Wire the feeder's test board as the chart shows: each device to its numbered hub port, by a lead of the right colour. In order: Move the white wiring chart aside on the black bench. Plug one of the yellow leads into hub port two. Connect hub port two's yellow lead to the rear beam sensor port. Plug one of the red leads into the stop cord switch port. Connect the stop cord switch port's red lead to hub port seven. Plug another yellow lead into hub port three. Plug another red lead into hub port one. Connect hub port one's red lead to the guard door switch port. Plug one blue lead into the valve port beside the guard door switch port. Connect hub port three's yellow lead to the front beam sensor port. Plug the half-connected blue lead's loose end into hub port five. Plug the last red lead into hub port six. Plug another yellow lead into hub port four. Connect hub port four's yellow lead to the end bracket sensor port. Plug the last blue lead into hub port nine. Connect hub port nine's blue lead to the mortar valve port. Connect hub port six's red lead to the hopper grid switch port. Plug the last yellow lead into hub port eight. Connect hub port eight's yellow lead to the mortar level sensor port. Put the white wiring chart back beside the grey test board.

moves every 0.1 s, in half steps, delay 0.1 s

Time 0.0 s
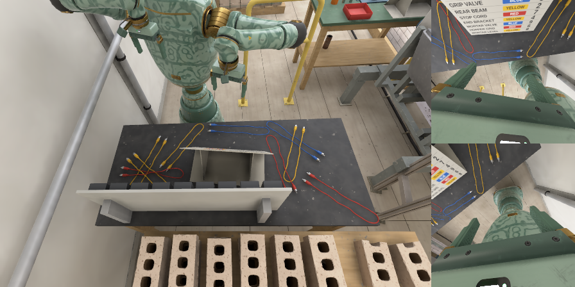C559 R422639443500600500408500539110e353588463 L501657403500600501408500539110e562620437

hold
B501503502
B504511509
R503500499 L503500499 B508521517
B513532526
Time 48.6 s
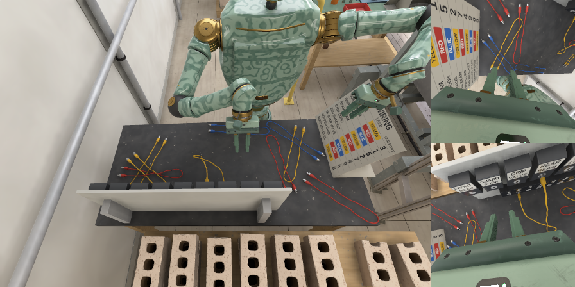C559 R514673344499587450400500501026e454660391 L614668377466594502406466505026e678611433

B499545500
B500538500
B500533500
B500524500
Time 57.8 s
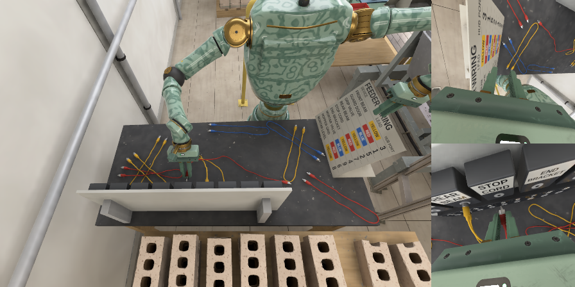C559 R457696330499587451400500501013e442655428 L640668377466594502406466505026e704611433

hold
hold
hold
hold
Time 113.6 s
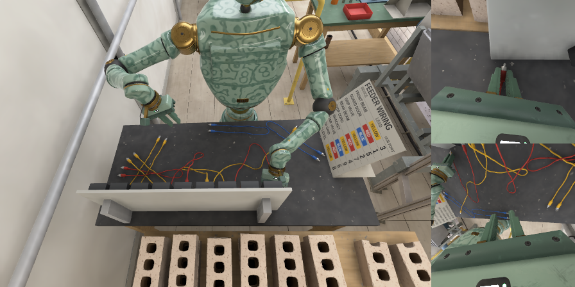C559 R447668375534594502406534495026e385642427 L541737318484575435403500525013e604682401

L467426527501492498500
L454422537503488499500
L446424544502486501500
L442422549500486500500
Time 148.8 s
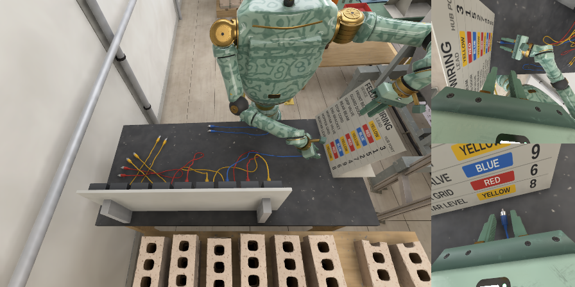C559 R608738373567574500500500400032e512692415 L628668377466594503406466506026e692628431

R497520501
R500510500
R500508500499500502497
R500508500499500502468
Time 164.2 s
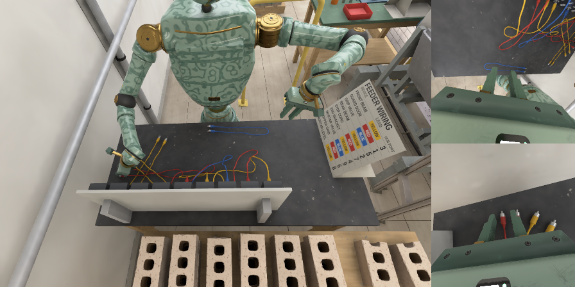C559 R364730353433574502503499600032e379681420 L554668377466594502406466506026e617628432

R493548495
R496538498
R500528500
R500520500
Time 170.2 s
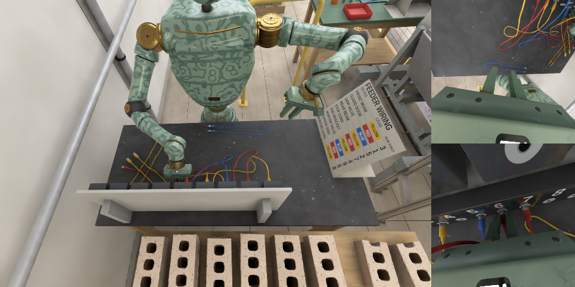C559 R445725322499576435400500501013e393681407 L554667378466594502406466506026e617628431

hold
hold
hold
hold
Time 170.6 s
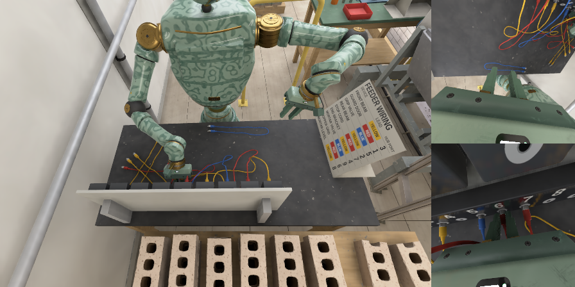C559 R445725322499576435400500501013e393681407 L554667378466594502406466506026e617628431

hold
hold
R501500494
R501500498498500499513
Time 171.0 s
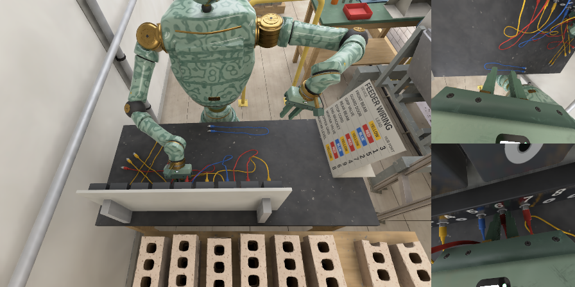C559 R445725322499576435400500501013e393681407 L554667378466594502406466506026e617628431

R500500500
hold
hold
hold
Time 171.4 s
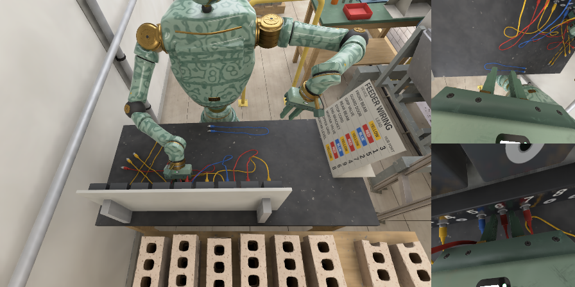C559 R445725322500576435400500501026e393681407 L554668377466594502406466506026e618628431

R500492509
R501484518e488494503
R500472535
R499462552
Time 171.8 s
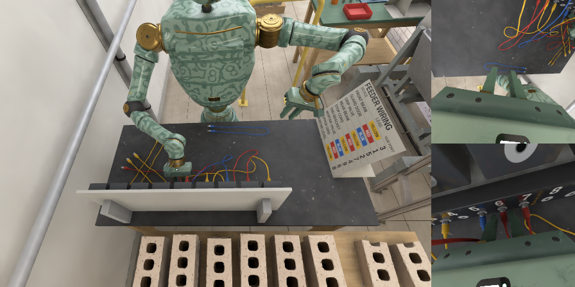C559 R445723323500576435400500501026e392680408 L554668377466594502406466506026e617628431

R499458572497502501500
R496452579493504501506
R492444575477512503500
R483434558461522505500e490526544
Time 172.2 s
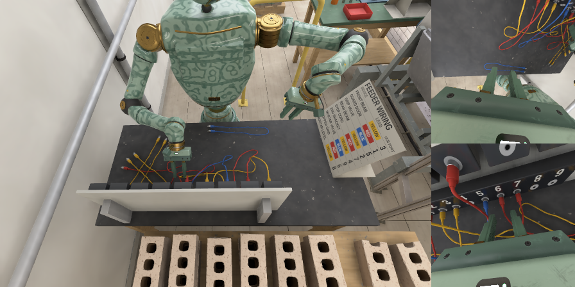C559 R445713339498573431400500503032e386682414 L554668377466594502406466506026e617628432

R474428545448534508500e508534543
R463428534445544511500e529542539
R453446534461554509500
R439468539482566505500
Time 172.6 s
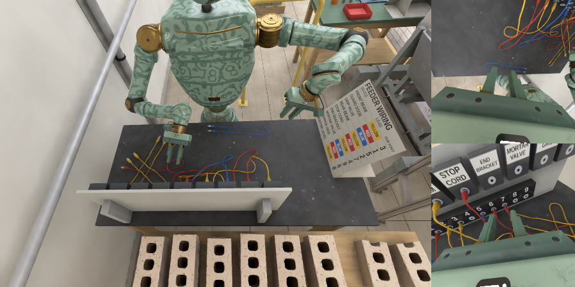C559 R439699348475545414404500528032e387688423 L554668377466594502406466506026e617628432

R425488546503576497500
R418502554516582489500
R413508556519584482500
R415510555518584479500
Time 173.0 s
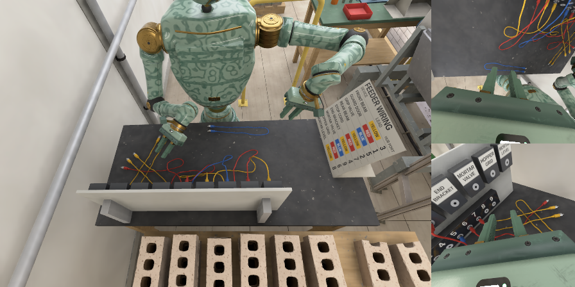C559 R423696357437549440432501573032e407701433 L554668377466594502406466506026e617628431

R414512557515584476500
R415516555511582474500
R416524548508578477500e565484471
R416536538503572482500e529482463
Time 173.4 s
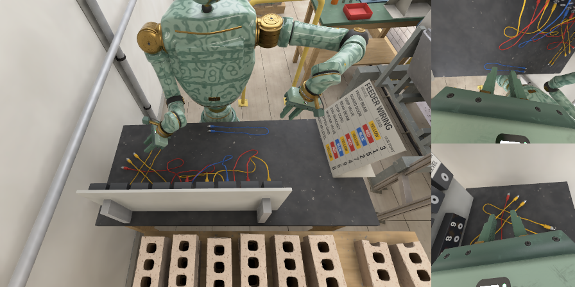C559 R405699368426566487484501599032e432702435 L554668377466594502406466506026e617628431

R415550524501566487500e511484464
R417562516500560491500e501486463
R416570512498556495500
R415572509498554495500
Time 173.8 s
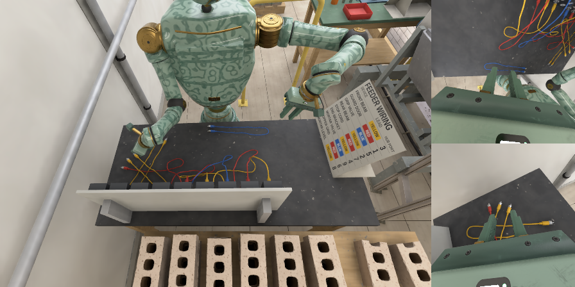C559 R387710372434572521530500595032e435699427 L554668377466594502406466506026e617628432

R417570510498552495500
R424564509498548495500
R443548506497536497500e473478462
R463532504496524498500e486482472
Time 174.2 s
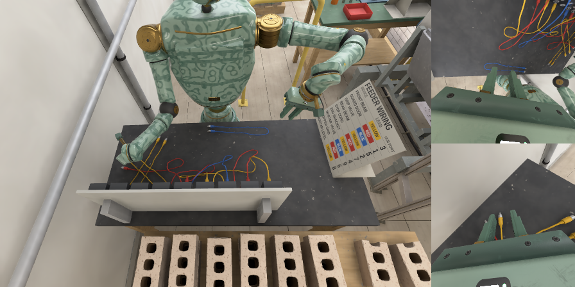C559 R372722374446573541559499580032e428695417 L554668377466594502406466506026e617628432

R484516502e495490487
R496506500
hold
R500500500500500500500
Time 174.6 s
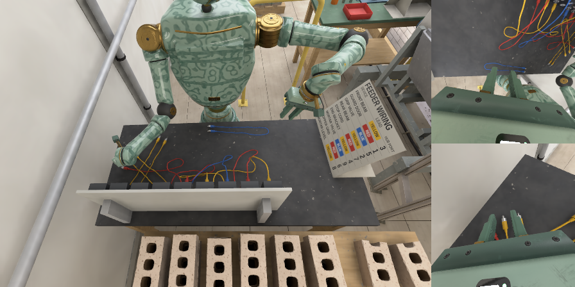C559 R367726374451574545568500574032e426692413 L554668377466594502406466506026e617628432

hold
hold
hold
hold
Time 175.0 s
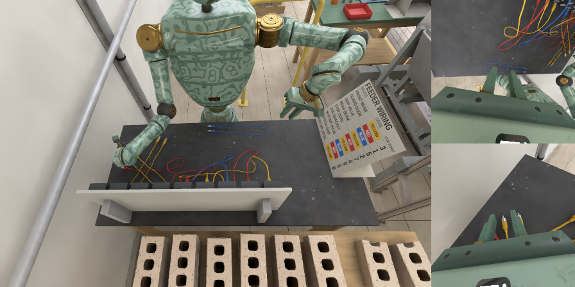C559 R367727374451574546568500574032e426692413 L554668377466594502406466506026e617628432

hold
hold
hold
hold
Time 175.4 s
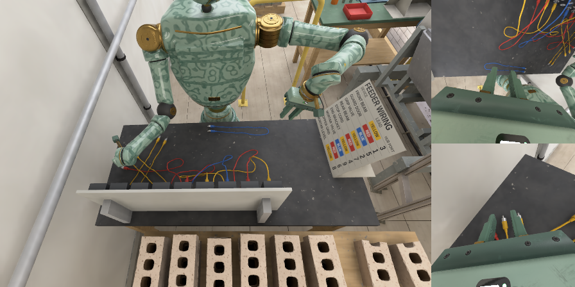C559 R367727374451574545568500574032e426692413 L554668377466594502406466506026e617628432

R499514497500498500500
R501530494
R500542491500496500500
R500548491
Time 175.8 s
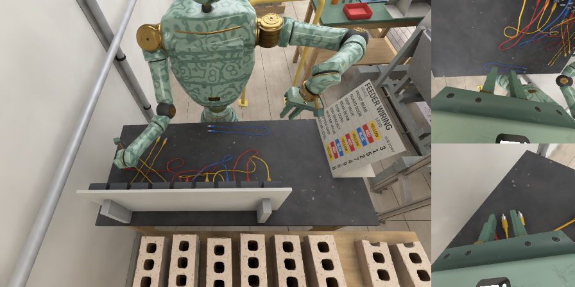C559 R367731373450574545567500574032e425693414 L554668377466594502406466506026e617628432

R500544496
R501536498498498499500
R500526500
R500518500
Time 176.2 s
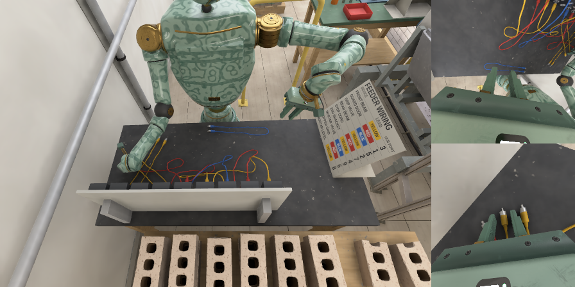C559 R367740372449574544566500575032e422693414 L554668377466594502406466506026e617628432

R500510500
R500506500498500499468
hold
hold
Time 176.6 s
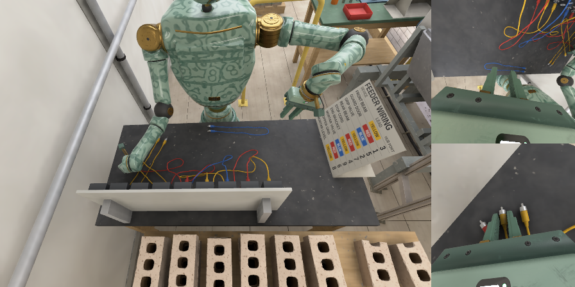C559 R367741372449574544566500575013e422693414 L554668377466594502406466506026e617628432

hold
hold
hold
hold
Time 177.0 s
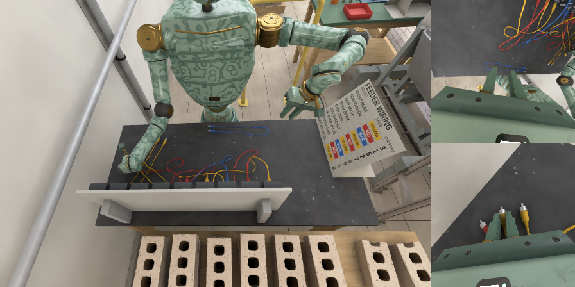C559 R367741372449574544566500575013e422693414 L554668377466594502406466506026e617628432

hold
hold
hold
R497496501
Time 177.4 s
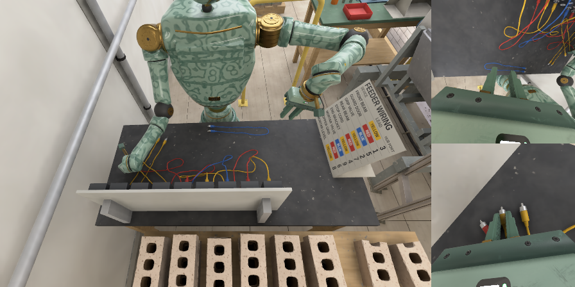C559 R367741372449574544566500575013e422693414 L554668377466594502406466506026e617628432

R499482502
R503458499502496501500
R512438497502490501500e520504504
R530426491503476503500e530510517
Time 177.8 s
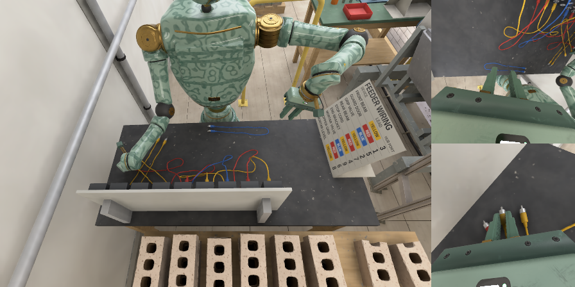C559 R367737372449574543565500576013e424693414 L554668377466594502406466506026e617628431

R548424486503462503500e538514527
R561420481504450506500e539516535
R571420476503444508500e533518538
R577422474503442508500
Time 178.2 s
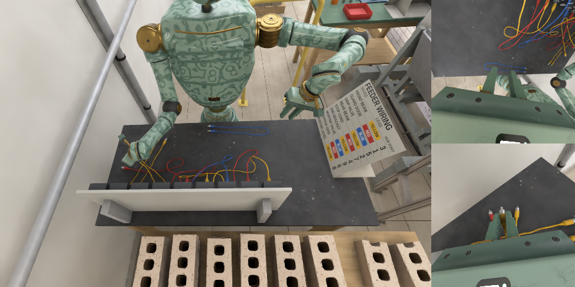C559 R378719368436572526539501592013e431696420 L554668377466594502406466506026e617628431

R579424473503438508500
R586436472502436505500
R594450469500436504500e502512529
R605462465501434503500e495510526
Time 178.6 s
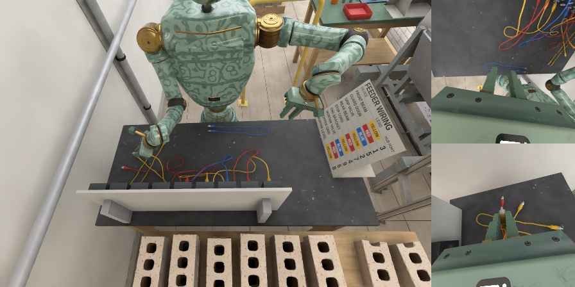C559 R396704362428569496495500600013e435699428 L554668377466594502406466506026e617628431

R612474463502430501500e493508521
R614480462501430498500e492506514
R617482461501428498500e487504505
R617482461501428498500e485500495
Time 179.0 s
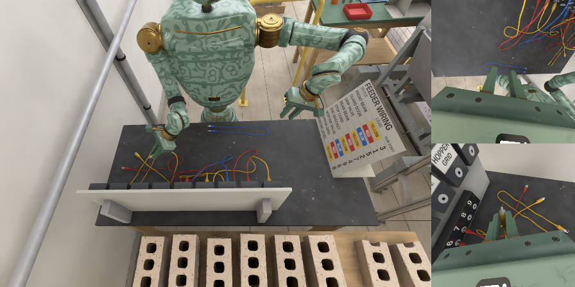C559 R416699356436569466453500588013e434701432 L554668377466594502406466506026e617628431

R617482461501428498500e482498486
R617482461501428498500e480494476
R617482461501430498500e478490466
R614484462501430498500e476484459
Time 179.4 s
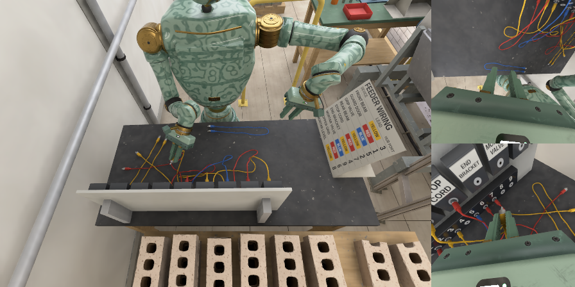C559 R441695348461570440416499554013e431701429 L554668377466594502406466506026e617628431

R611490465501432498500e474482458
R592514474501444498500e466486468
R568540484501460498500e458492482
R542574494501476498500e452500501
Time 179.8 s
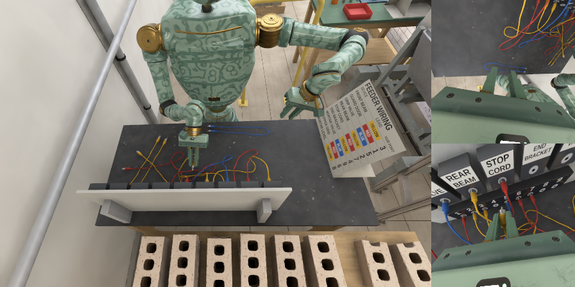C559 R464696341494571429400499508013e426697422 L554668377466594502406466506026e617628431

R522594499e453506512
R511600494498496499500e460504511
R505588483e471498501
R502568466
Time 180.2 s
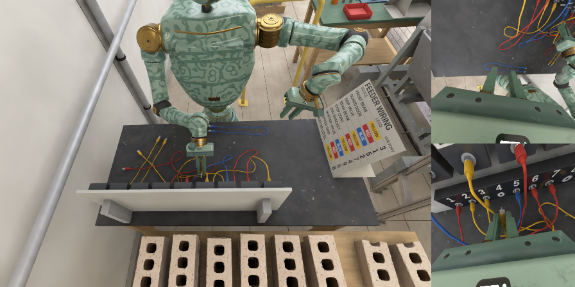C559 R469714339499570429400500501013e418698422 L554668377466594502406466506026e617628431

R499552456
R498536460
R498520471
R497510486
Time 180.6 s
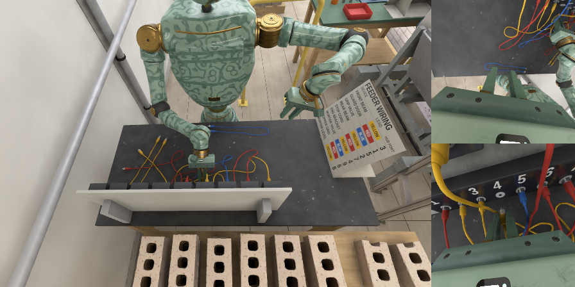C559 R470724331499570429400500501013e416696419 L554668377466594502406466506026e617628432

hold
hold
hold
hold
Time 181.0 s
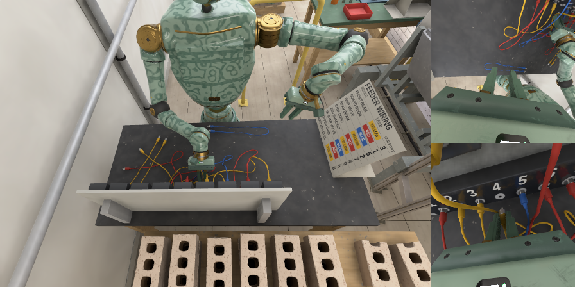C559 R469725330500570429400500500013e416695418 L554668377466594502406466506026e617628432

hold
hold
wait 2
R501498494
R500496485
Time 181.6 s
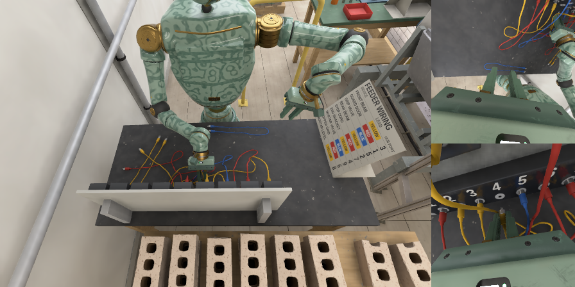C559 R469725330499570429400500501013e416695418 L554668377466594502406466506026e617628431

R501496477
R500498474
R500498476
R499498478
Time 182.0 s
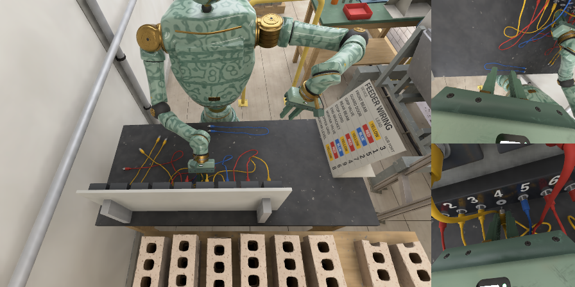C559 R470725326499570429400500501013e418693415 L554668377466594502406466506026e617628431

R500498476
R501500472
R501500477
hold
